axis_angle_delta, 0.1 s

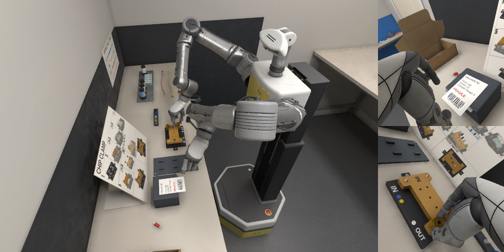R 522 -122 60, 0 0 -100, 88 48 0, 9, tips 16 32 134, 17 66 136, 7 49 68, -11 46 60. L 524 278 162, 31 2 -95, -40 -90 -15, 34, tips 14 -16 125, 16 -86 127, 7 -47 80, -11 -43 71. Base. Camera 571 818 891, -9 -73 -67, -99 14 -2

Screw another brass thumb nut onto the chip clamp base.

right position: 0.0 0.0 -0.2; gripper: 0.0; thumb: 0.1 1.7 -0.5; index: 0.3 -1.7 -0.6; middle: 0.0 -0.1 0.1; ring: 0.0 -0.1 0.1
left position: 0.0 0.0 0.0; gripper: 3.4; thumb: 0.0 0.1 0.0; index: 0.0 0.0 0.0; middle: 0.0 0.0 0.0; ring: 0.0 0.0 0.0
base: 0.0 0.0 0.0
